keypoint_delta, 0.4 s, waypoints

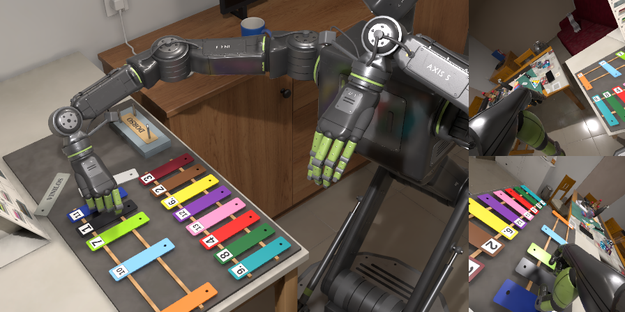R -352 1058 1066, 0 100 2, 59 2 -80, 26, tips 17 19 107, 16 75 107, 6 43 74, -10 40 66, -22 39 60. L 132 754 856, 0 100 0, 67 0 74, 96, tips 15 12 123, 21 -106 124, 4 -106 125, -13 -107 122, -28 -104 102. Base. Camera 1945, -4 65 76, 100 6 0

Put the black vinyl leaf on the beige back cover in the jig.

R499536497503500494498500502t500500500i500500500m500500499r499500499l500500500 L500500500500500499500500499
